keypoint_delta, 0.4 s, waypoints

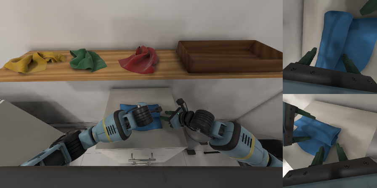R 137 501 273, -50 70 51, 72 1 69, 37. L 3 515 303, -1 82 57, 3 57 -82, 83. Base. Head 0 49. Camera 1323, 0 75 66, 100 0 0

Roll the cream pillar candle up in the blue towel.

R500500500 L499497529503505445502543466 B500500500 E500499
